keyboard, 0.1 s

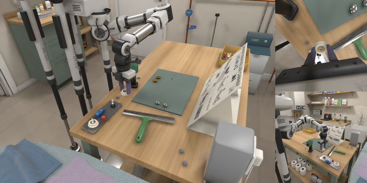R -78 541 773, 0 100 1, 75 0 -66, 36. Base. Camera 628, -2 58 81, 100 3 0

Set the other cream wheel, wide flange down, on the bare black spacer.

> a14 f1 s8 e6 x36
